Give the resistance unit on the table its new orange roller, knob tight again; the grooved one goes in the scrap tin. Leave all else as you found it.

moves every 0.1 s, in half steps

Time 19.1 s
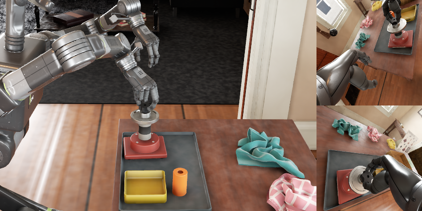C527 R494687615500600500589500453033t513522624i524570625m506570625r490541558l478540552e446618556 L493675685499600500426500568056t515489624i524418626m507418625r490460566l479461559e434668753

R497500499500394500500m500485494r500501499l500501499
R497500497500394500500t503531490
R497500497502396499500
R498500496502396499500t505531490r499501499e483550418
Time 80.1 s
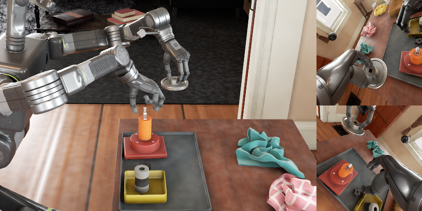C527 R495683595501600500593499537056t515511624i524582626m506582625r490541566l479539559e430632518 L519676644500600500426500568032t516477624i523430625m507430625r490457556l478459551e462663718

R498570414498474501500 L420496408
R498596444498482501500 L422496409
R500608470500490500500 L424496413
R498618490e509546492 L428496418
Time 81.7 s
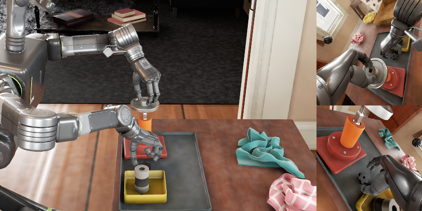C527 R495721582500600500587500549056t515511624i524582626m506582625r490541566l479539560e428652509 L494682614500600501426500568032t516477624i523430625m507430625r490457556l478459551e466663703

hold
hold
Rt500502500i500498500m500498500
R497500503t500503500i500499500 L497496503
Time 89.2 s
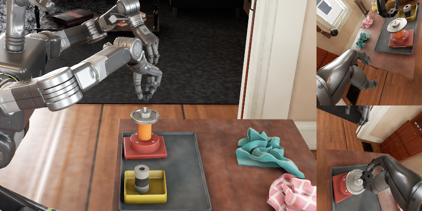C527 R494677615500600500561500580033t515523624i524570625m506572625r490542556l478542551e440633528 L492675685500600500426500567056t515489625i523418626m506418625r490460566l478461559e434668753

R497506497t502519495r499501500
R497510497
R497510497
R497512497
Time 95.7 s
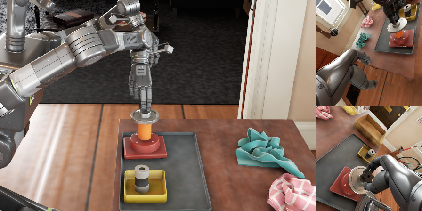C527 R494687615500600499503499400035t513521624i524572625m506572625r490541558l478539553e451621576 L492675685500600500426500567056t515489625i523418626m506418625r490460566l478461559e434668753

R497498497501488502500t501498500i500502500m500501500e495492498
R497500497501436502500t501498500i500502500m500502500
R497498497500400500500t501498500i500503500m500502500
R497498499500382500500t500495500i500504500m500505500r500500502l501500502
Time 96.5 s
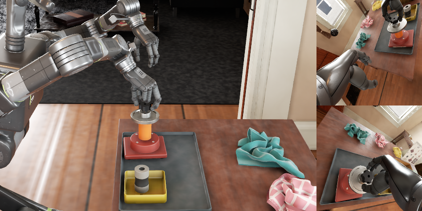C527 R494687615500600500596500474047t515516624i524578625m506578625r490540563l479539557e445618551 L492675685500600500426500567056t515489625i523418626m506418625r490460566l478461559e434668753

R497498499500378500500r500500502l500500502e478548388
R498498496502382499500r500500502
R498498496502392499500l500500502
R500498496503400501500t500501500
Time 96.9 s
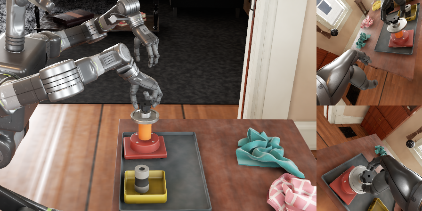C527 R494687615500600499588501548048t515515624i524578625m506578625r490540566l479539559e441628532 L492675685501600500426500567056t515489625i523418626m506418625r490460566l478461559e434668753

R501498497503414501500t500506500i500494500m500494500
R501498497503432501500t500512500i500489500m500488500e507544480
R499498498502456499500t500511500i500489500
Rt500503499i499500500m500500499l500500499
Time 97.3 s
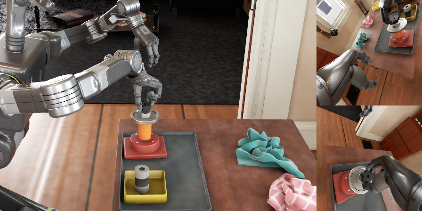C527 R494687615500600500561500579035t515521625i524571626m506571626r490540566l478539560e442637527 L492675685500600500426500567056t515489625i523418626m506418625r490460566l478461559e434668753

R497498499t500509498i499499499m500498498r500500498l501501498
Rt501516496i499496498m500495497r500500497l501500497
Ri500494499m500493498l501501497
Rt501517496i500492499m500491498r500500497
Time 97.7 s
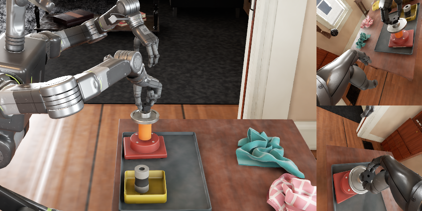C527 R494687614500600500561500579034t516523624i524572625m506572625r490540563l479540557e442638526 L492675685500600500426500567056t515489625i523418626m506418625r490460566l478461559e434668753

Rt500516496i499492499r500500497l500500498
R498498501500520500500l500500498
R497498499500550500500r500500497l500500498
R497498499500578500500t501517496l500501498
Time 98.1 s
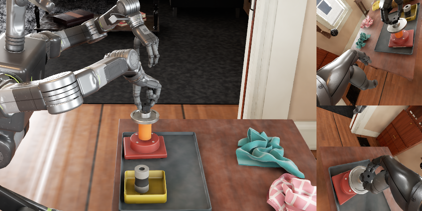C527 R494687614500600500576500565033t514523624i524571625m506571625r490540560l479540554e441635527 L492675685500600500426500567056t515489625i523418626m506418625r490460566l478461559e434668753

R497498499500592500500
R498498501500600500500r500501498l500501498e506434565
R498498501500612500500
R497498499500622500500
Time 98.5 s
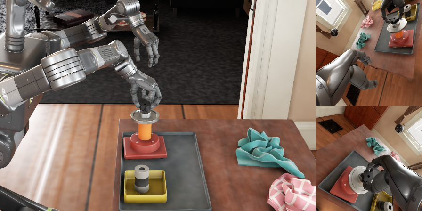C527 R494687615500600500600500502033t514523624i524571625m506571625r490541558l478541552e442623538 L492675685501600500426500567056t515489625i523418626m506418625r490460566l478461559e434668753

R497498499500626500500t503517496r499501498l500501499e523454621
R497500499500626500500
R497498499498626501500
R497500499499626503500
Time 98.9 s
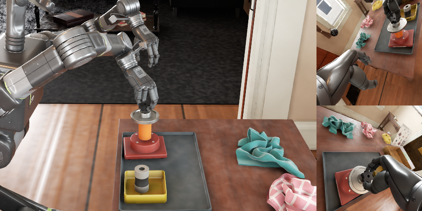C527 R494687615501600500569499428033t514523624i524571625m506571625r490542556l478542551e446617560 L492675685500600500426500567056t515489625i523418626m506418625r490460566l478461559e434668753

R497500499501628502500e525516605
R497500499501622502500t502512498i499495499m500494498r500501500
R497498499501596502500t501503500i500499500m500498500
R497498499501560502500t500499500i500501500m500501500r500499500
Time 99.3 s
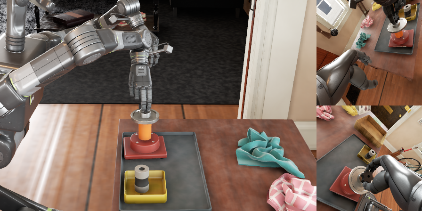C527 R494687615500600500504500400035t514522624i524571625m506572626r490543556l478542551e450620576 L492675685500600500426500567056t515489625i523418626m506418625r490460566l478461559e434668753

R497500499501500502500t500499500i500501500m500501500r500499500
R496500500501446502500t501498500i500502500m500502500
R497498497500404500500t501498500i500503500m500502500e481472445
R497498497500384500500t500495500i500505500m500506500r500500502l500499501
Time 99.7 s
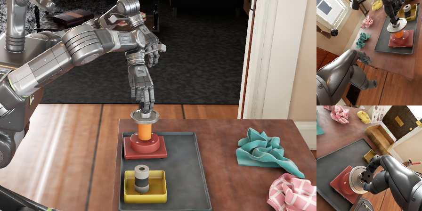C527 R494687614500600499541499409040t514519624i524574625m506574626r490541556l478542551e449619572 L492675685501600500426500567056t515489625i523418626m506418625r490460566l478461559e434668753

R497496499500376500500r500499504l501498503
R497498499501374502500t500497500i500503500m500503500l501498506
R499498498502376499500r500499506e475512385
R497498497502376499500t501499500l500500503
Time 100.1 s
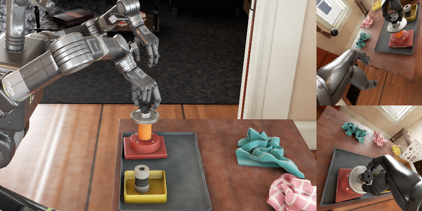C527 R494688615500600499595500470047t514516624i524578625m506579626r490540562l479540557e445618553 L492675685500600500426500567056t515489625i523418626m506418625r490460566l478461559e434668753

R497498497502378499500r500500504l500500502
R497498497502382499500r500500502l500500502
R499498498502390499500r500500502e485556419
R499498498502398499500
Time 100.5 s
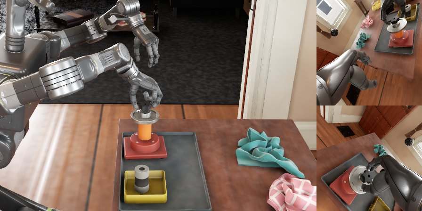C527 R494687615500600499589500545048t515515624i524578625m506578626r490540565l478540559e441627533 L492675685501600500426500567056t515489625i523418626m506418625r490460566l478461559e434668753

R501496497502410499500t500505500i500495500m500494500
R501498497503428501500t500511500i500489500m500489500
R501498497501466502500t500509500i500491500m500491500
R499500498501520502500i500498500m500498499
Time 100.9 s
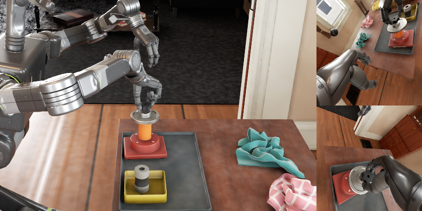C527 R494687615500600500566500575036t516520625i524571626m506571626r490540566l478540559e441636527 L492675685500600500426500567056t515489625i523418626m506418625r490460566l478461559e434668753

R497500499500566500500t500511498i499498499m500497498r500500498l501500498
R497500499500590500500t501517496i499495498m500494497r500500497
R497498499500598500500i499494498m500493497l501500497e502434560
R500498500500608500500t503517496i499491498m500490497r500500497
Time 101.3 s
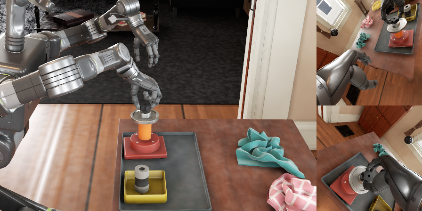C527 R494687615499600500597501526034t514523624i524571625m507572625r490540563l479540557e441626533 L492675685500600500426500567056t515489625i523418626m506418625r490460566l478461559e434668753

R500498500500620500500r500500497l500500498
R500498500499626498500l500500498e522450619
R499498498499626498500r500500497l500500498
R497498499498628501500
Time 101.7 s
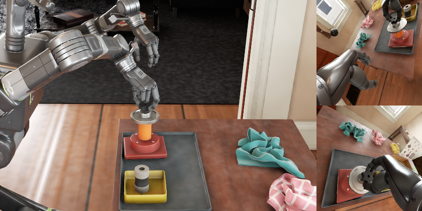C527 R494687615500600500585500447033t514522624i524570625m507571625r490540560l479540554e444617554 L492675685501600500426500567056t515489625i523418626m506418625r490460566l478461559e434668753

R497498499498626501500r500501497l500501498
R497498499498626501500e524512607
R497498499500622500500t502514497i499494499m499493498
R497498499500602500500t501505499i500498499m500497499r500500501l500499500
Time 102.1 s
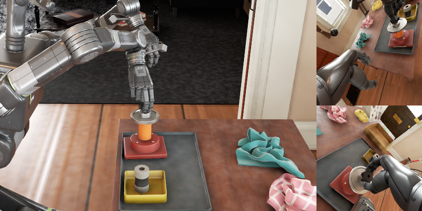C527 R494687615501600500519500402034t514522624i524571625m506572625r490541558l478541552e449618574 L492675685500600500426500567056t515489625i523418626m506418625r490460566l478461559e434668753

R497498499501570502500t500499500i500501500m500501500r500499501l500499501
R497498497501510502500t500499500i500501500
R497498497500456500500t500498500i500502500m500501500
R495498498500410500500t501498500i500502500m500502500
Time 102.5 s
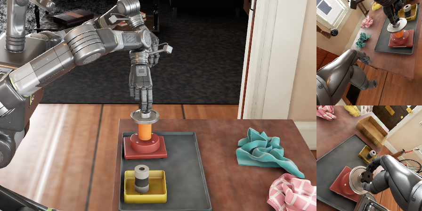C527 R494687615500600500520500402038t515520624i524573625m507573625r490540559l478540553e450620576 L492675685500600500426500567056t515489625i523418626m506418625r490460566l478461559e434668753

R496498500500388500500t500495500i500505500m500505500r500500501l500500501e490492420
R497498499500376500500i500505500r500500502l500500502
R499500498500376500500r500501505
R499498498500374500500
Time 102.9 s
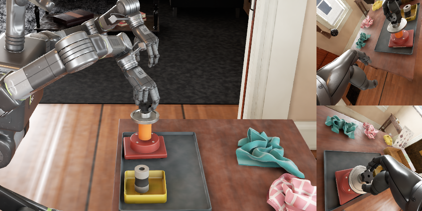C527 R494688615500600499585500447047t515515624i524578625m507578625r490540562l478540555e447619558 L492675685501600500426500567056t515489625i523418626m506418625r490460566l478461559e434668753

R497496499502376499500l501500502
R497496497502376499500i499500500r500500502e472540384
R497498497502380499500r500500502
R498498496502388499500l500500502
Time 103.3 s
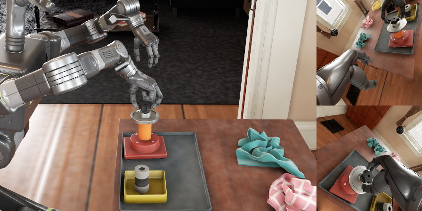C527 R494687615500600499597500525048t515515624i524578625m507578625r490540565l479540557e443626537 L492675685500600500426500567056t515489625i523418626m506418625r490460566l478461559e434668753

R499498498503396501500
R501498497503408501500t500504500i500497500m500496500r500500501l500499502
R501498497503426501500t500510500i500491500m500490500
R499498498502446499500t500512500i500489500m500489500e505534485
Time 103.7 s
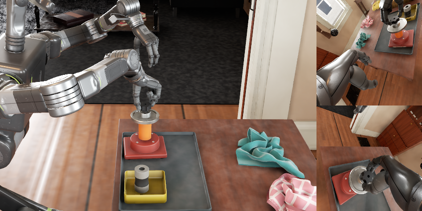C527 R494687615500600500568500574037t515520625i523573625m507572626r490540566l479539559e442637527 L492675685500600500426500567056t515489625i523418626m506418625r490460566l478461559e434668753

R497498499502470499500t501503499i500499500m500499499
R497498499500488500500t501507498i500499499m500498498r500500498l500501499
Rt501514497i499496499m499495498r500500497l501500497
Rt501516497i499493499m499493498l501501497
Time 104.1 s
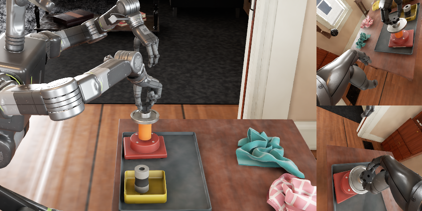C527 R494688614500600500561500579034t515523624i523572625m506571625r490540564l479539557e442639526 L492675685501600500426500567056t515489625i523418626m506418625r490460566l478461559e434668753

Rt500516497i499492499m500492498r500500497
Rt500516496i499491498m500491497r500500497l500500498
Rt500513497i500493499m500493498l500500498
R498498501t500511498i500494499r500500497l500500498
Rm500494499l500501498
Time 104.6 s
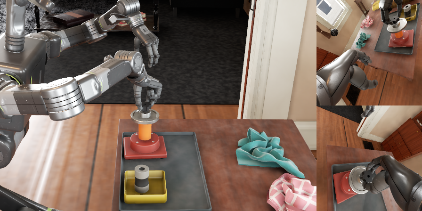C527 R494688615500600500561500579034t515522624i524571625m506571625r491540560l479540554e442639526 L492675685500600500426500567056t515489625i523418626m506418625r490460566l478461559e434668753

Ri499495499r500500497l500501498
R498498501l500501498
hold
Rt500513497r499501498l500501499
R497498499500522500500t500515497i499494499m500494498l500501499
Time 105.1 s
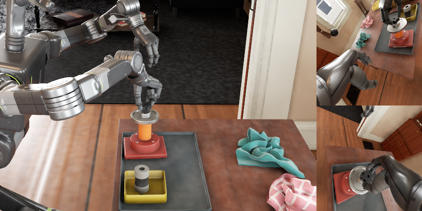C527 R494687615500600500561500579034t515522624i524571625m506570625r490540557l479541552e442639527 L492675685500600500426500567056t515489625i523418626m506418625r490460566l478461559e434668753

R498498501500554500500t500517496i499493499m500493498
R498498501500582500500t501518496r500502499
R498498501500594500500e500438546
R497498499500602500500t503517496m500492497
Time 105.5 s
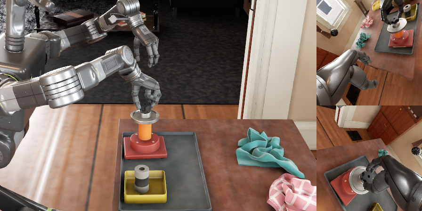C527 R494687615499600500590501544033t512522624i523571625m506571625r490542556l478542551e441630531 L492675685500600500426500567056t515489625i523418626m506418625r490460566l478461559e434668753

R499500498499612498500t504517496
R499500498497620499500e524446607
R498498501498626501500
R498498501498626501500e525468624
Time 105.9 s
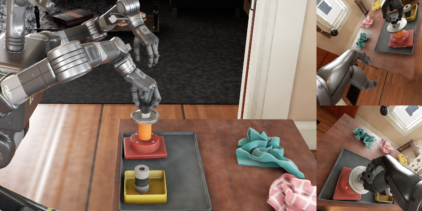C527 R494688615500600500595500470033t513522624i523571625m506571625r490543556l478542551e445620549 L492675685501600500426500567056t515489625i523418626m506418625r490460566l478461559e434668753

R497500499498628501500
R497500499498626501500
R497500499500626500500
R497500499500618500500t503511498i499495499m500494499e520522583
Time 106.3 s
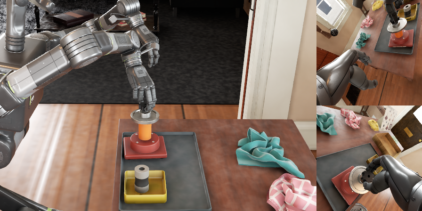C527 R494688615500600500541500409033t513523624i523571625m506571625r490543556l478542551e450620569 L492675685500600500426500567056t515489625i523418626m506418625r490460566l478461559e434668753

R497498499499592503500t501502500i500499500m500498500
R496498500499552503500t500499500i500501500m500501500
R497500499501494502500t500498500i500501500m500501500
R497500499501442502500t500498500i500502500m500501500
